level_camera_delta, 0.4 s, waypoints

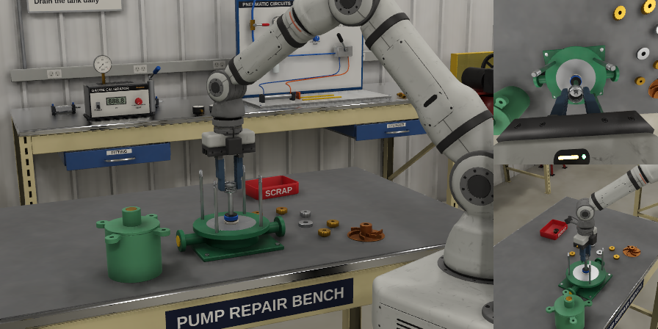R -47 401 1519, 0 100 0, 93 0 36, 29. Camera 544, -1 23 97, 100 2 0

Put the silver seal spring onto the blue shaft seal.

R500546500500502499490
